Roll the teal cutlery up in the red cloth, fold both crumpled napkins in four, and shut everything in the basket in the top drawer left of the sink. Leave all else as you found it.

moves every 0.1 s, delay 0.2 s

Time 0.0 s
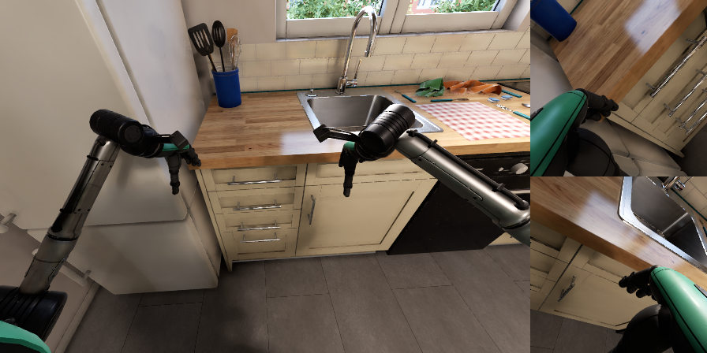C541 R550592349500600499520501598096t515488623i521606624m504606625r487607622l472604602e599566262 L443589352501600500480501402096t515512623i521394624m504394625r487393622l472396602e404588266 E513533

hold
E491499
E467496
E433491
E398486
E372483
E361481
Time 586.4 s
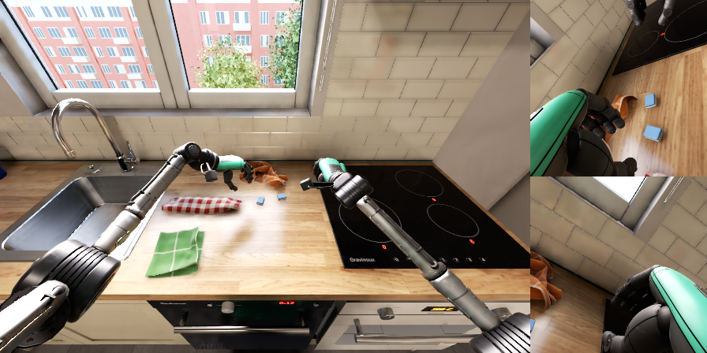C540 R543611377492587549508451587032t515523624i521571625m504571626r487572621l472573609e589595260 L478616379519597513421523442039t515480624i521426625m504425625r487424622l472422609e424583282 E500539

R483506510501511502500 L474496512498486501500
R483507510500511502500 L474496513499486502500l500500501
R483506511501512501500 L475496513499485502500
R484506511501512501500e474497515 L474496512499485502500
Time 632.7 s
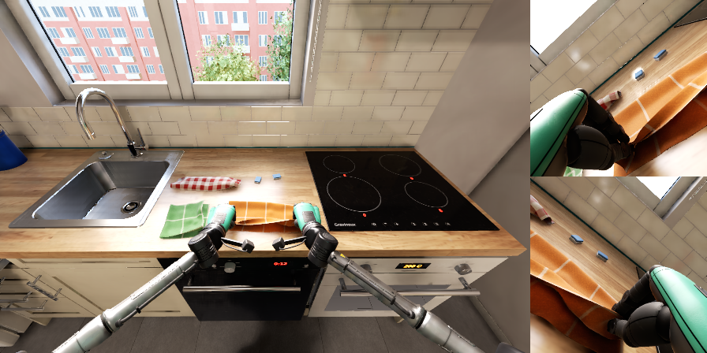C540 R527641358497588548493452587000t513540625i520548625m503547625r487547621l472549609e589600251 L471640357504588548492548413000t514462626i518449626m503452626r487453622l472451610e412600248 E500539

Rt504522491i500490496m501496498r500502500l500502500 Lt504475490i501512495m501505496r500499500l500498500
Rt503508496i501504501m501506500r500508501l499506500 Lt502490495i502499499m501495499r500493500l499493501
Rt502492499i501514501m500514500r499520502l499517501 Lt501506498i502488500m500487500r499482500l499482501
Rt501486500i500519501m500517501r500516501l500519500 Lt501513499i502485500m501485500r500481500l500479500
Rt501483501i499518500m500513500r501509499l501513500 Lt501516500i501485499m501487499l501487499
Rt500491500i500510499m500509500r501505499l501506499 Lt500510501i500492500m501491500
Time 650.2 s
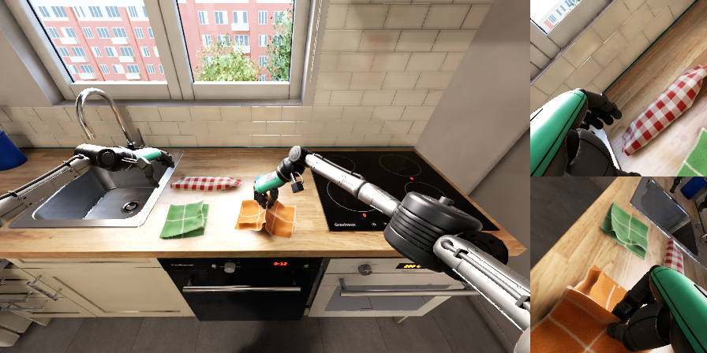C540 R500631365500600500400500505000t512536625i517550625m504551626r488547621l472549610e563567295 L413607380506597523477524406072t515497625i521410625m504409626r487409622l472407608e386563264 E500539

R499475500
R499473500500499500500
R497473499e505487505
R494474500500499499500
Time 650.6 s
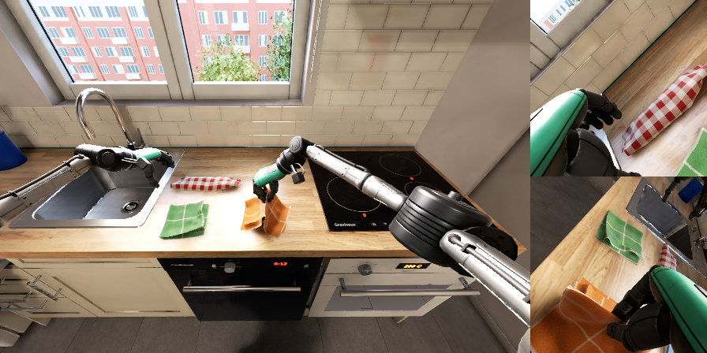C540 R500622365500600500400500504000t512536625i517550625m504551626r488547621l472549610e565565296 L413607380506597523477524406072t515497625i521410625m504409626r487409622l472407608e386563264 E500539

R490476500500499499500
R485478499499498500500
R481483499
R478487500500499500500
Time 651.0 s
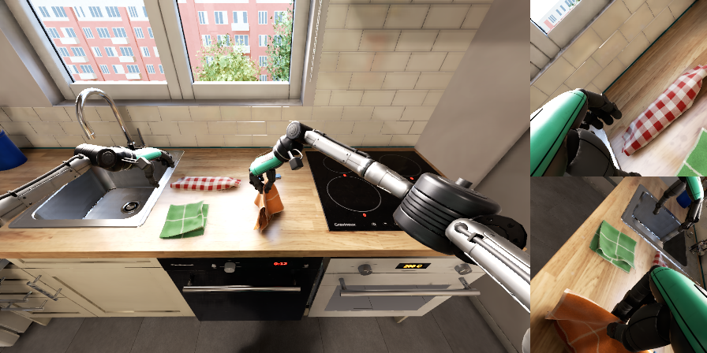C540 R497612365501600500400501502000t512536625i517550625m504551626r488547621l472549610e566560298 L413607380506597523477524406072t515497625i521410625m504409626r487409622l472407608e386563264 E500539

R475493500
R474496500501499500500
R474498500
R477499500500499500500
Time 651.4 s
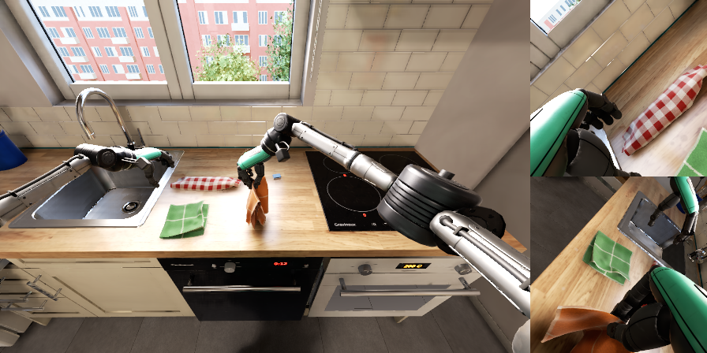C540 R487608365500600499400500500000t512536625i517550625m504551626r488547621l472549610e559557299 L413607380506597523477524406072t515497625i521410625m504409626r487409622l472407608e386563264 E500539

R483500499500499500500
R489500499
R495500500
hold
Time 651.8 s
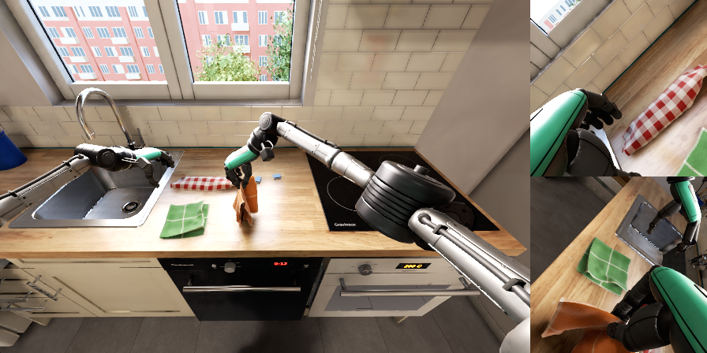C540 R479608365500600500400500499000t512536625i517550625m504551626r488547621l472549610e550555299 L413607380506597523477524406072t515497625i521410625m504409626r487409622l472407608e387563264 E500539

R500499500
hold
hold
hold
